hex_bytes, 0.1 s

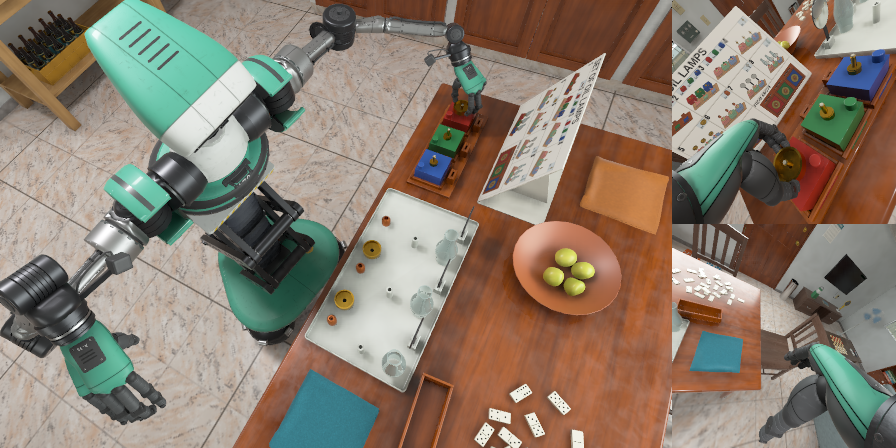R -378 657 98, 0 100 0, 53 0 -85, 96, tips 15 -12 123, 21 106 124, 4 106 125, -13 107 122, -28 104 102. L 301 999 935, -1 100 1, -56 -1 83, 47, tips 14 -14 124, 24 -77 125, 5 -76 125, -10 -43 56, -22 -41 51. Base. Camera 1092, -9 88 47, 99 10 0

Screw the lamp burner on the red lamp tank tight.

8008008008008008000008008008008008008008008008008008008008008008007F97F67F67F17F0948AA9800800800800800800800800800800800800800800800800800800
